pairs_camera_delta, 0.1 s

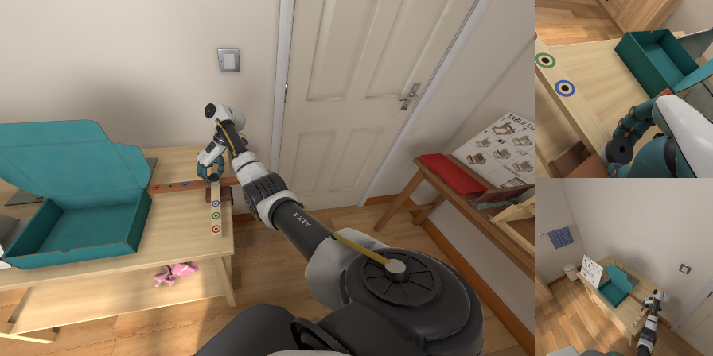R -199 -5 732, -3 71 70, -82 38 -43, 23, tips 14 28 124, 25 67 125, 5 65 124, -10 40 62, -21 39 56. Base. Head -40 42. Camera 622, 4 -71 -70

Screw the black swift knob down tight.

position x=+0 y=+0 z=-1 rotation rx=-0.3 ry=+12.8 rz=+12.7 grip=-15 thumb thumb_x=+3 thumb_y=+23 thumb_z=-8 index index_x=-3 index_y=-15 index_z=-5 middle middle_x=+1 middle_y=-9 middle_z=-3 ring ring_x=+0 ring_y=+0 ring_z=-3 little little_x=+0 little_y=+0 little_z=-2 | base forward=+0 left=+0 turn_left=+0.0 | head pan=+0.1 tilt=+0.0
